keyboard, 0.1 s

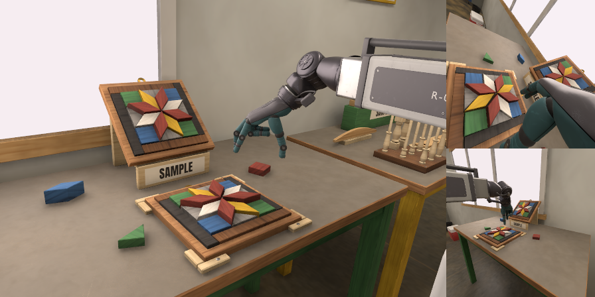R 101 282 778, -1 100 0, -98 -1 18, 93, tips 15 -10 122, 24 103 119, 6 105 123, -8 31 78, -18 32 70. Base. Camera 1281, 2 34 94, 100 -5 0

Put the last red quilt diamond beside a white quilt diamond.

> d1 r1
